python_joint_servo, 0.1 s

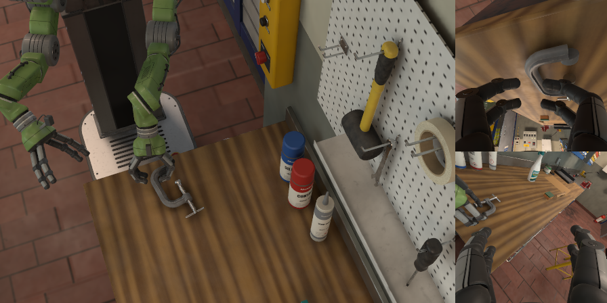R joints 25 -31 83 71 73 -97 48, 583 -248 210, 77 39 -51, 62 -67 42, 126, tips 18 -74 147, 18 74 147, -18 74 147, -18 -74 147. L joints -25 -6 59 58 147 92 74, 609 -26 40, 54 -14 -83, 24 97 -1, 31, tips 18 24 130, 18 -24 130, -18 -23 131, -18 23 130. Torso joints 732. Camera 1613 -114 1818, -49 16 -86, 34 94 -2
right.servo_j([0.445, -0.545, 1.457, 1.240, 1.276, -1.688, 0.837])
right.gripper.move(0.126)
right.move_thumb(0.018, -0.074, 0.147)
right.move_index(0.018, 0.074, 0.147)
right.move_middle(-0.018, 0.074, 0.147)
right.move_ring(-0.018, -0.074, 0.147)
left.servo_j([-0.445, -0.108, 1.025, 1.010, 2.559, 1.608, 1.285])
left.gripper.move(0.031)
left.move_thumb(0.018, 0.024, 0.130)
left.move_index(0.018, -0.024, 0.130)
left.move_middle(-0.018, -0.023, 0.131)
left.move_ring(-0.018, 0.023, 0.130)
torso.move(0.732)

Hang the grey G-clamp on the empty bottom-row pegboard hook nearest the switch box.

right.servo_j([0.445, -0.544, 1.457, 1.239, 1.276, -1.689, 0.837])
left.servo_j([-0.433, 0.070, 1.009, 0.834, 2.492, 1.777, 1.277])
left.gripper.move(0.032)
left.move_ring(-0.018, 0.024, 0.130)
